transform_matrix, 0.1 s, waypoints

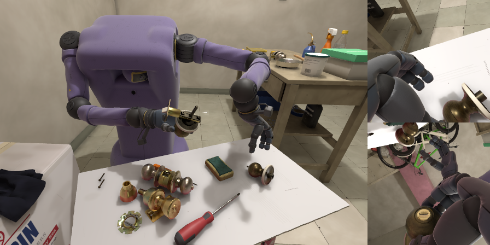R 632 256 188, 85 43 32, -41 90 -13, 39, tips 17 12 106, 26 67 107, 7 67 107. L 588 507 100, 35 -4 -94, 61 -75 26, 62, tips 17 -2 106, 26 -79 106, 7 -79 106. Camera 1088 278 461, -87 -3 -48, -4 100 1
right matrix: 0.347 -0.406 0.845 0.632 0.024 0.905 0.425 0.256 -0.938 -0.127 0.323 0.188; gripper: 0.039; thumb: 0.017 0.012 0.106; index: 0.026 0.067 0.107; middle: 0.007 0.067 0.107
left matrix: 0.711 0.609 0.352 0.588 0.660 -0.750 -0.037 0.507 0.242 0.259 -0.935 0.100; gripper: 0.062; thumb: 0.017 -0.002 0.106; index: 0.026 -0.079 0.106; middle: 0.007 -0.079 0.106

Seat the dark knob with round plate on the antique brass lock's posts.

right matrix: 0.348 -0.406 0.845 0.632 0.024 0.905 0.425 0.256 -0.937 -0.128 0.325 0.188; gripper: 0.024; thumb: 0.024 0.059 0.086; index: 0.026 0.035 0.092; middle: 0.007 0.048 0.101
left matrix: 0.703 0.616 0.354 0.610 0.669 -0.743 -0.035 0.502 0.242 0.262 -0.934 0.046
